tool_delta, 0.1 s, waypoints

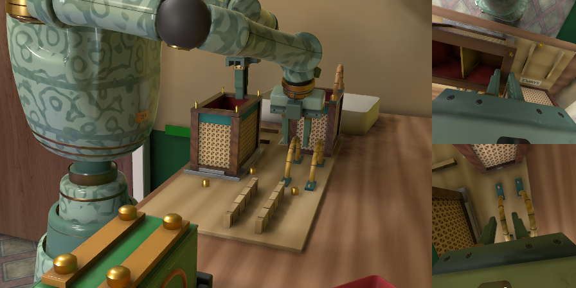R 192 323 1055, 9 96 27, 94 1 -34, 34. L 71 247 1183, 4 100 -2, 34 1 94, 17. Base. Camera 406, 1 31 95, 100 -3 0

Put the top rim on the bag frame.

R500500499500500499466 L499500502500499500513 B500500500
